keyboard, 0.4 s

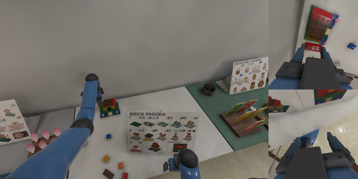R 221 774 122, 0 100 0, 100 0 -3, 94. L -265 719 550, 0 100 0, 38 0 -93, 56. Base. Camera 846, 0 73 68, 100 0 0

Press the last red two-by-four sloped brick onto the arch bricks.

L> d6 f10 w5 e6 x10
